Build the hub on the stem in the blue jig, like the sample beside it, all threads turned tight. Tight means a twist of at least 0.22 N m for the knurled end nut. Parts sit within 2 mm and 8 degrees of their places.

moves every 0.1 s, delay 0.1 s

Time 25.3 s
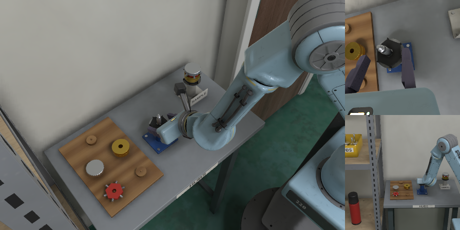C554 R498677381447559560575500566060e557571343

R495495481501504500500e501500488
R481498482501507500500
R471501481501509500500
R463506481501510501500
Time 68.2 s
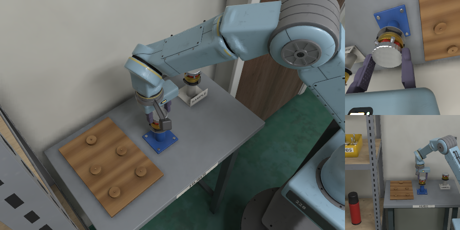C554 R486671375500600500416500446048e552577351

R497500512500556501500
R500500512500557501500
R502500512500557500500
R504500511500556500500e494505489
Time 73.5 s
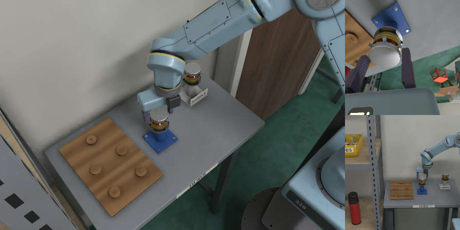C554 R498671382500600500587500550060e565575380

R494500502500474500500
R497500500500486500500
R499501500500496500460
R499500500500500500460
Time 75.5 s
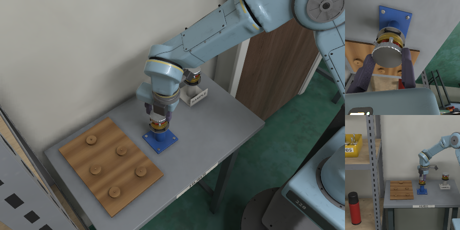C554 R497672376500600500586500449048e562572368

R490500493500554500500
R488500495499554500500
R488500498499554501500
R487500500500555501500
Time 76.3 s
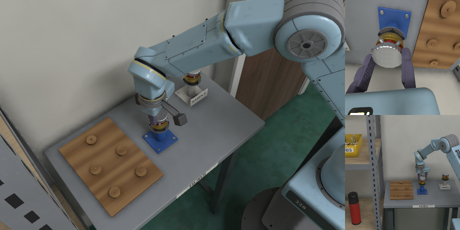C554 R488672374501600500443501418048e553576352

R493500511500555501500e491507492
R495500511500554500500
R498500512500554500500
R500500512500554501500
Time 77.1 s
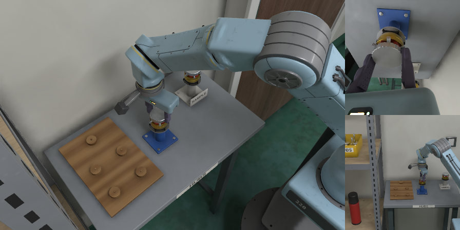C554 R487672382501600499423501564048e546581342

R510500505501554500500
R510500503500551500500
R509500501500546500500
R508500500500541500500
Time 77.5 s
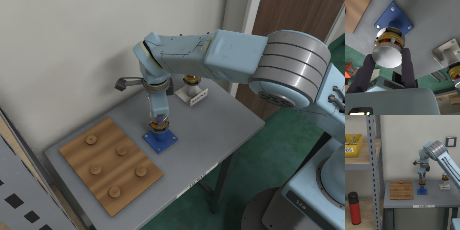C554 R491672385500600500492500600048e544584335

R508500498500537500500
R507500498500533500500e498504487
R505500497500531500500e498505488
R504501496499526500490
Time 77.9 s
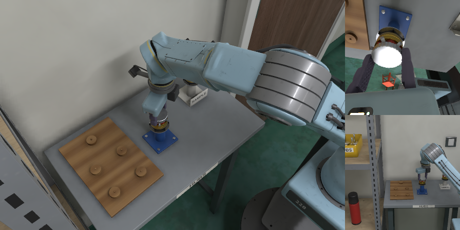C554 R494672384500600500545500589049e543586328

R503501496499521500490
R502501497500513500490
hold
hold
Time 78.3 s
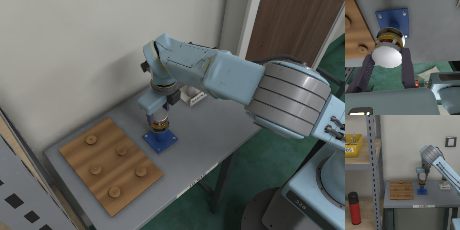C554 R496672383499600500569500572049e542588324

hold
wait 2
R501500499500508499500
R502500497500515499500
R501501498500511500500
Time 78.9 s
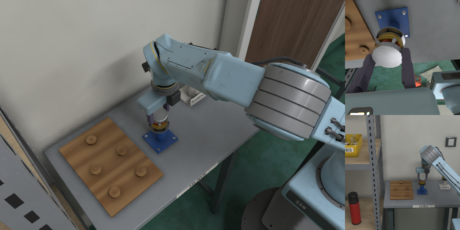C554 R496672383500600500573500568048e542588323

hold
hold
R500501500500503500518
hold
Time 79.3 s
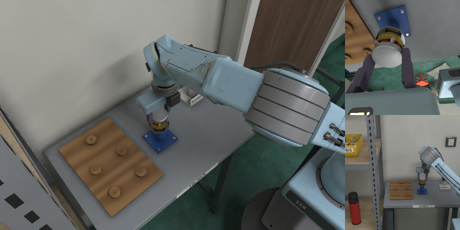C554 R496672382500600500578500562048e542589322

hold
hold
R500499500
R501495501
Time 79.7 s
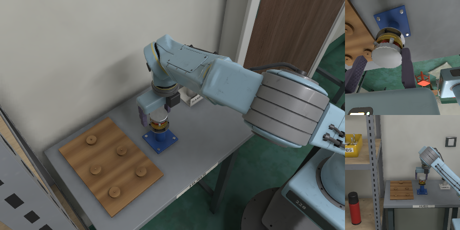C554 R496672383500600500580500561066e541589322

R503489502
R505480502
R506472500
R512467496
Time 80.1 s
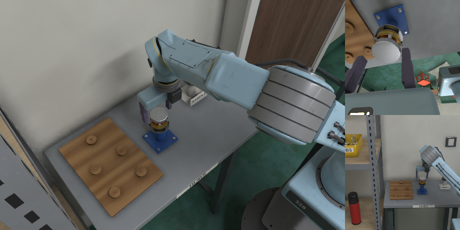C554 R497667383500600500580500560066e544587322

R518467494499500500506
R521473493
R520481494
R515487495
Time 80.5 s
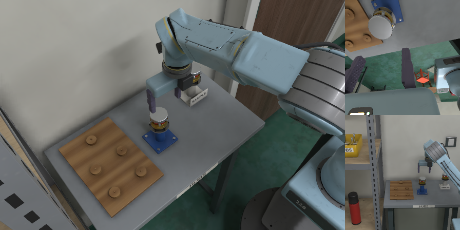C554 R504654381499600500580501561072e553577320

R510492496
R505496498
hold
hold
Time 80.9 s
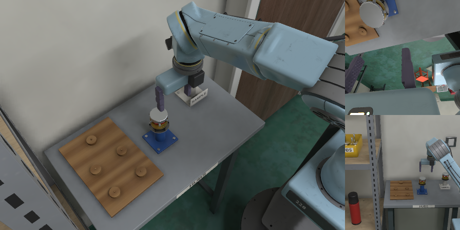C554 R509649379500600500580500561072e558574318

hold
hold
hold
hold
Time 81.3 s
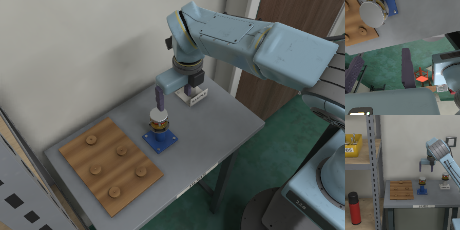C554 R509649379500600500580500561072e558574319

hold
hold
hold
hold
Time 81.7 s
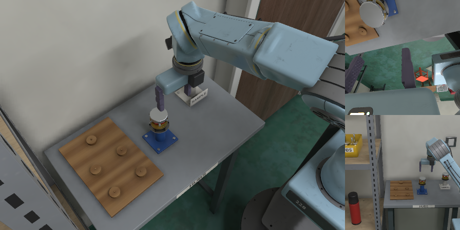C554 R509649379500600500580500561072e558574319

done
